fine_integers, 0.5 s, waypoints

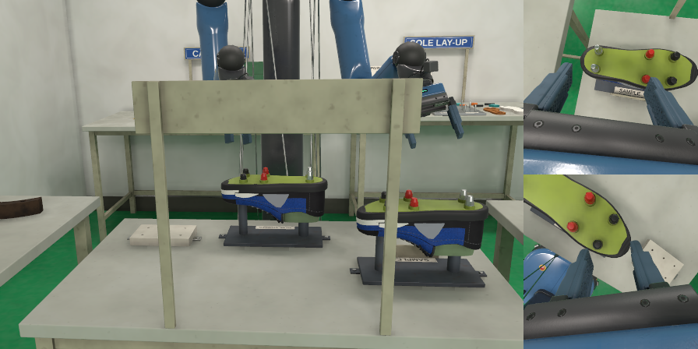R 490 -70 1048, 36 13 -92, 71 -68 19, 50. L 639 408 1086, 61 21 -77, 6 -97 -21, 94. Base. Camera 1803 151 1304, -96 -12 -26, -12 99 -2
49005,-6968,104840,27866,12353,6069,4987,63875,40786,108559,-27583,127,-9503,9400,0,0,0

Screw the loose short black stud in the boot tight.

47229,-7622,106456,26595,11771,10405,4987,63937,40809,108509,-27583,125,-9493,9400,-9,9,1
